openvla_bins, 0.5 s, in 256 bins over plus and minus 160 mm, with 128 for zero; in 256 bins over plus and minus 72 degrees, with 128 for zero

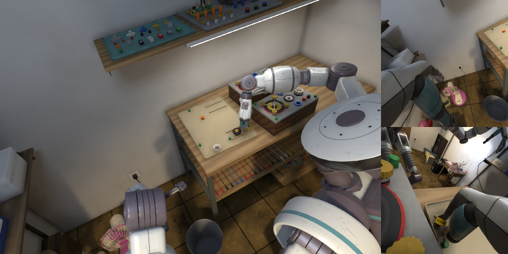R 324 -1 1260, 16 71 69, -42 68 -60, 7, tips 22 39 153, 24 79 154, 8 54 91. L -128 271 695, 16 71 69, 69 43 -59, 119, tips 21 14 152, 30 -130 154, 6 -130 154. Base. Camera 944, -16 -71 -69

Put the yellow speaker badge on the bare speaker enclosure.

126 117 117 128 128 128 0 128 130 128 128 126 128 128 128 123 128 128 128 128 128 128 255 128 128 128 128 128 128 128 128 128 128 128 128
